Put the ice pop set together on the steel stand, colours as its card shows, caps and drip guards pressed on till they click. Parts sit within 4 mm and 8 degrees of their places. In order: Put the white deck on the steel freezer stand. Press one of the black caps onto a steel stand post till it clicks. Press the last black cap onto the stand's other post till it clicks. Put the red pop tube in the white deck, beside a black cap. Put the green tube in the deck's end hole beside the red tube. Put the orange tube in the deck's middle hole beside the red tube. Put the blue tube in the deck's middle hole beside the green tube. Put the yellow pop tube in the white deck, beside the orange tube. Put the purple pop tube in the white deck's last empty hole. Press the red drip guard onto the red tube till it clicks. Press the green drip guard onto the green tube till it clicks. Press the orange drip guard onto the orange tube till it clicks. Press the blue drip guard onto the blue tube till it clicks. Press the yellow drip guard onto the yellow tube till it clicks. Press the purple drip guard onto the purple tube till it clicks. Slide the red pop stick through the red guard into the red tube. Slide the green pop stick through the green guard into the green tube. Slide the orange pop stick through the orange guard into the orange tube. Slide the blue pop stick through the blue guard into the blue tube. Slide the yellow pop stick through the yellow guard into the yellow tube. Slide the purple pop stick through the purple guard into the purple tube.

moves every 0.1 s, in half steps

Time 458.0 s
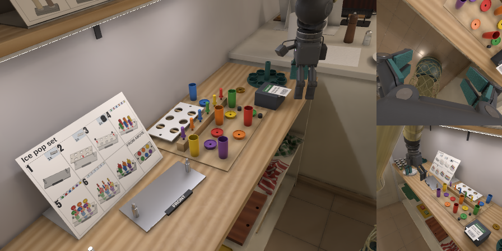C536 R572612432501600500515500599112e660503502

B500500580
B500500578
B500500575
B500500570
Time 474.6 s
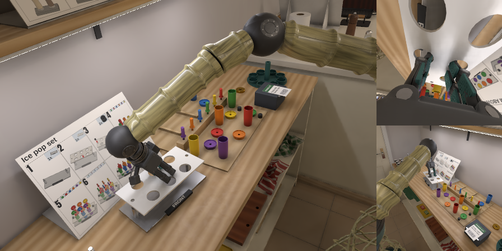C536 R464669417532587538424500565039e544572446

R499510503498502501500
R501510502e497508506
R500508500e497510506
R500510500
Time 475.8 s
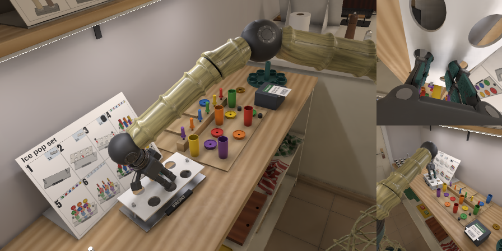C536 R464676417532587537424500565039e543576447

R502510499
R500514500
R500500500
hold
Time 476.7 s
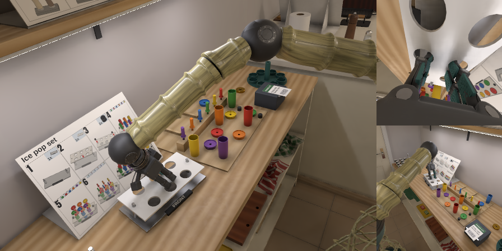C536 R464676417532587537424500565039e543576447

hold
R502500499502500499500
hold
R500500500
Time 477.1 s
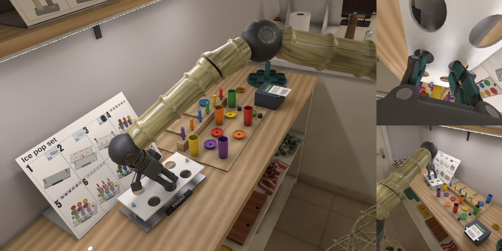C536 R464676417532587537424500565057e543576446

hold
hold
hold
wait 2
R501500497
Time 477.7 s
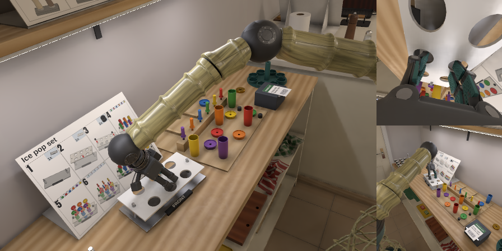C536 R464676417533587537424500565057e543576446

hold
hold
R500496500
R500478500
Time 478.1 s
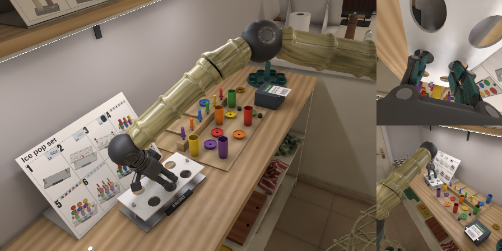C536 R464675417533587537424500565057e543576446

R501456502
R505436504
R512424509e518450520
R528418525e527432540
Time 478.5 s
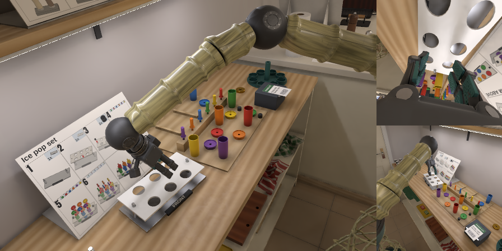C536 R465661419532587538424500565057e545568448

R547418545498502501500e538416559
R565430562497512502500e550414579
R580448574493524504500e560420600
R586468582491534508500e565430613
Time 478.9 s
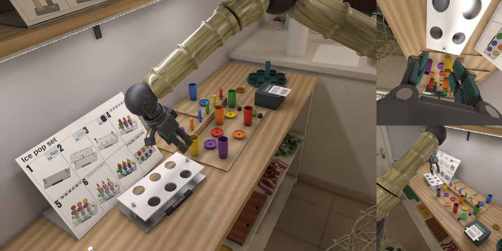C536 R478648430533589533430499571057e556549465

R588482585492540509500e574438617
R590492584490544510500e577448615
R592498583491546512500e585454612
R593500585492550514500e595458609
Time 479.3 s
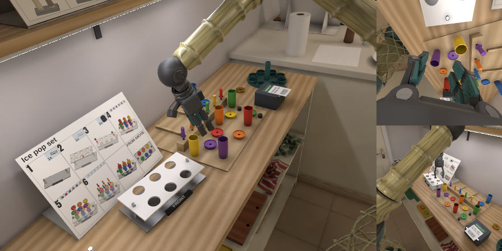C536 R500646451531594515460499592057e574536490

R591500586493552516500e603460602
R591500586495552515500e608462595
R590500584497552515482e613464585
R590500584498552517500e620466576
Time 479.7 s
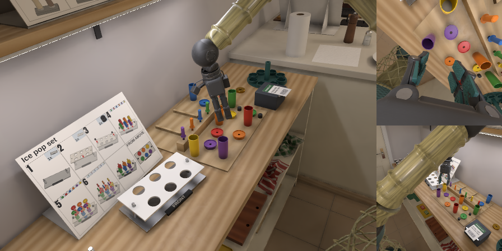C536 R520646470521598501499499600057e598528511

R590498584500550516500e620468565
R590498584502548515500e620470553
R589500583504546514500e621472541
R588502585505544513500e617474532
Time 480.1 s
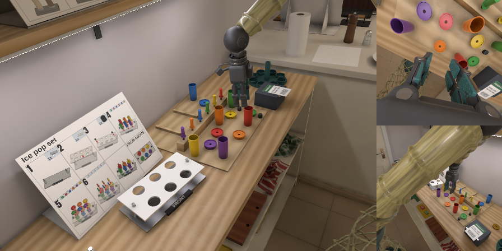C536 R539646489508600496534501594039e625521523

R590504584507540512500e612476523
R588516585508534509500e602484520
R584530581507528505500e584494518
R574550573505516501500
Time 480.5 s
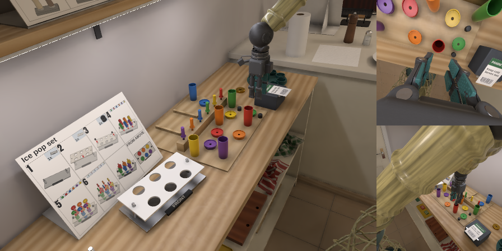C536 R556650505501600499555501584039e648519529

R564566563
R546574545e504524523
R528572528e483524519
R513560515e471516510
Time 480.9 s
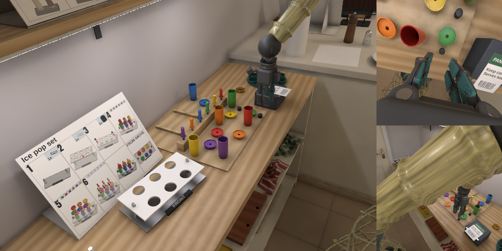C536 R567667516501600499557500582039e651524535

R506542506e470510504
R503530501
R502520499
R500514500
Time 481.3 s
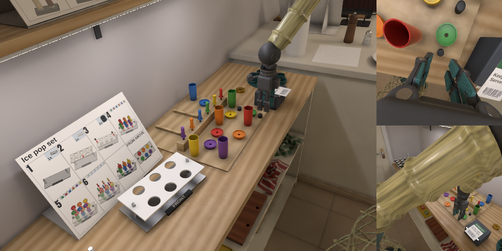C536 R568673516501600500556500583039e646526535

R500510500
hold
hold
R499500498
hold
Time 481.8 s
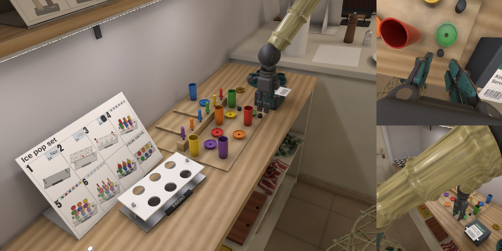C536 R568674516501600500556500583039e644526535

hold
hold
hold
hold
R498516501501490502500
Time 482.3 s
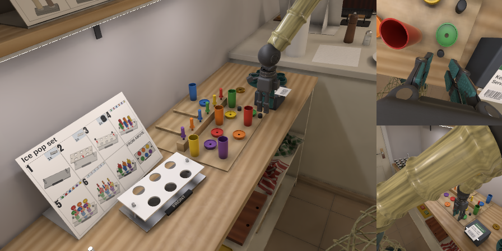C536 R567675516501600500556500583039e644526535

R498534501501482502500e484524516
R498542501500488500500e477526516
R498542501
R500532500
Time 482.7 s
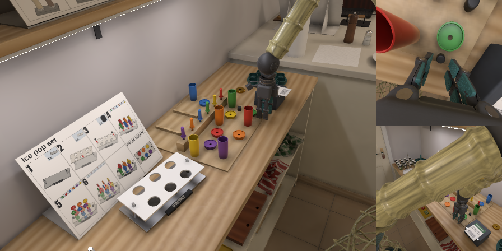C536 R567684517500600500549500587039e639531538

R501520497
R501508497
hold
hold
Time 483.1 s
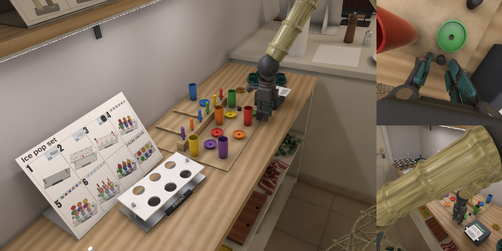C536 R567686516500600500549500587039e636532537

R500500500500500500461
hold
hold
hold
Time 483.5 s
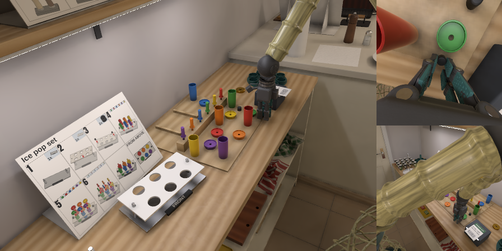C536 R567686517500600500549500587019e636532538

hold
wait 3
R501478497
R501456497e539486500
R501436497
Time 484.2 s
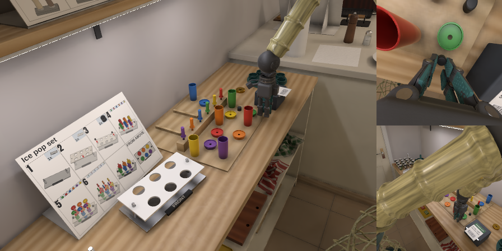C536 R567680516500600500549500587019e640530537

R498426497
R487412489e553470488
R474404476e542472485
R457414458
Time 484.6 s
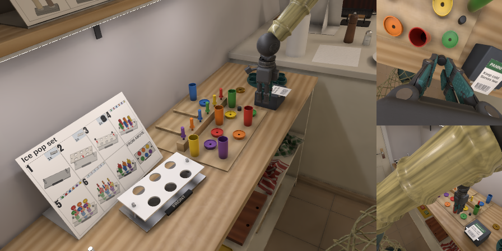C536 R564660513500600500549500587019e651524534

R437432439500502500500
R421460423500504500500e430476459
R413480416498506501500
R413494416498506501500
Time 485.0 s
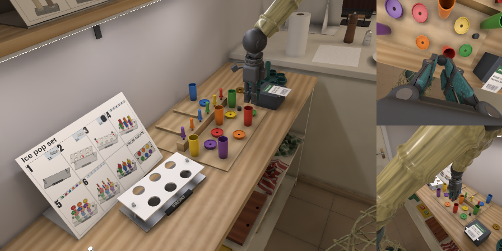C536 R547652496500600501552499585019e637517525

R414500415498508501500e401494448
R413500414498508501500e405500451
R412500415499508503500e409502446
R412500415499508503500e411504441
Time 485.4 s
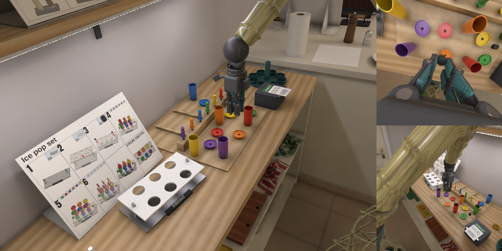C536 R528652478501600501557499582019e616516512

R413500414498508501500e414508439
R413500414498508501500e418512438
R413502414499508503500e420516437
R412504415499508503500e422520436
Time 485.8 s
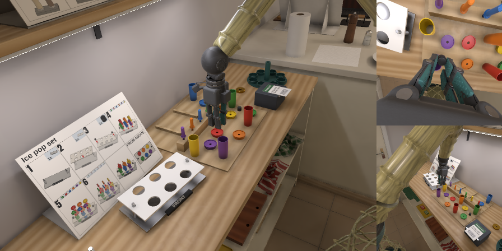C536 R509652459501600500562499578019e597519498

R413508416499506503500e425524437
R417516421499504503500e426530439
R426526427499504503500e430534443
R440534440
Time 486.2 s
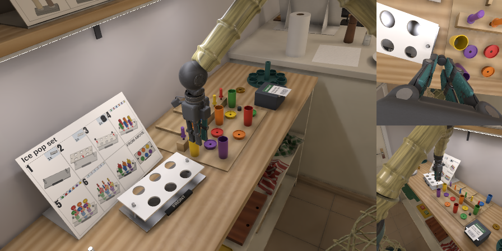C536 R492657442501600500565500576019e581525484

R453540453
R471538473
R483534487
R492526493
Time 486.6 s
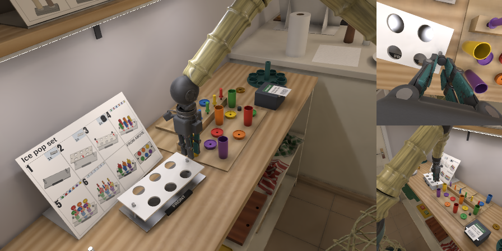C536 R487665436500600500565500576019e572531478

R496520498
R499514498
R499510498
hold
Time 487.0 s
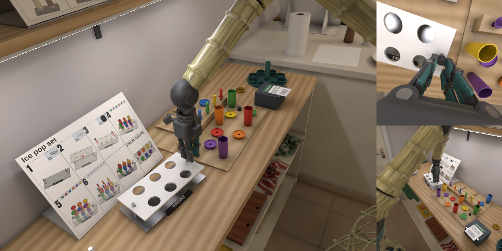C536 R486667436500600500565500576019e570533477

R500502500
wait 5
R502500499
R502504499
R502508499
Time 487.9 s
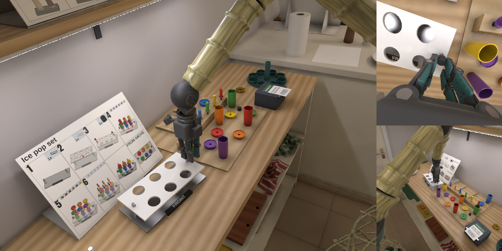C536 R486668436500600500565500576019e570533477

R502508499e497508506
R502508499501498497500
R501508502
R500510500500500500500
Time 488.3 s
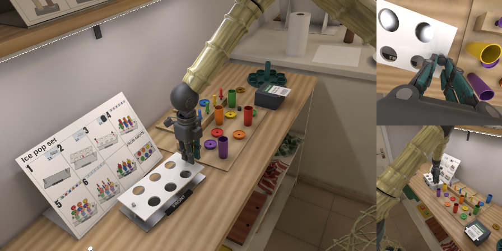C536 R487670436501600500564499577019e569535477

R500510500
R500510500
R500510500
R500512500
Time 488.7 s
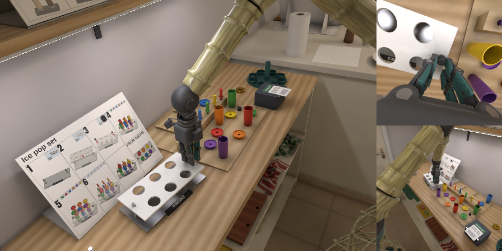C536 R486671436500600500564500576019e569535477

R500516500
R500522500
R500524500
R500526500
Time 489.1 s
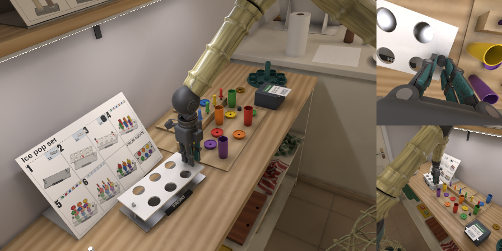C536 R487673436499600500564500577019e568536476

R500526500
R501524502
R503522501
R503524501
